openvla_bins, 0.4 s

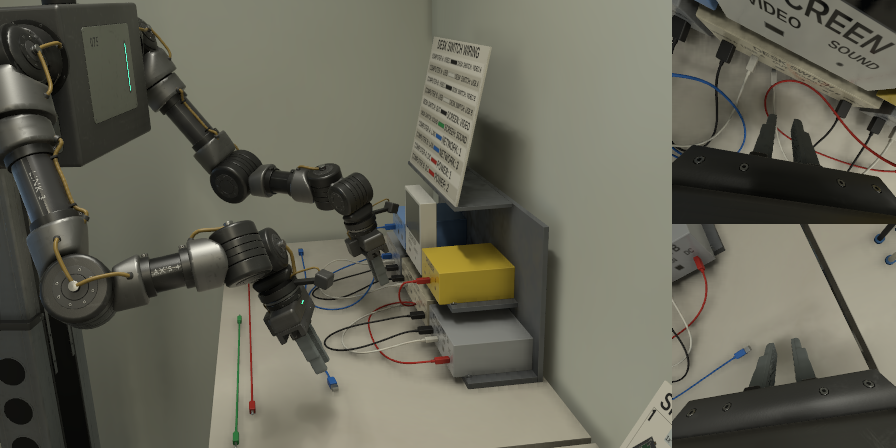R -27 229 1225, 46 86 22, -10 30 -95, 22. L 99 118 1624, 33 87 37, 32 27 -91, 22. Base. Camera 1486, -5 -95 -29

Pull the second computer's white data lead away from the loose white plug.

128 128 128 128 128 128 51 134 138 159 124 109 132 27 128 128 128
